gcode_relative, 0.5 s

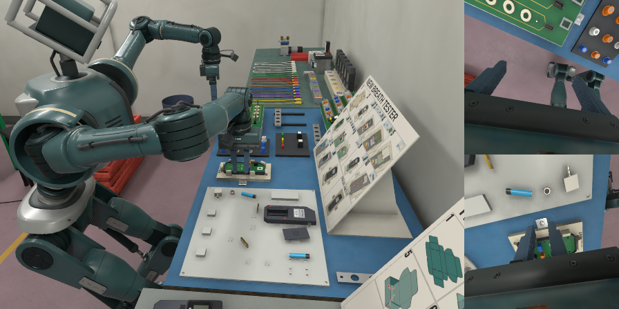R 453 -55 59, 0 1 -100, -98 19 0, 22. L 387 343 146, 0 0 -100, 0 -100 0, 110. Base. Camera 404 -881 567, 3 87 -49, 100 -6 -5

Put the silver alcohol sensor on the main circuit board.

T1 G91 G1 X-28.0 Y-47.6 Z-17.5 A-0.2 B0.2 C0.0 S22.0
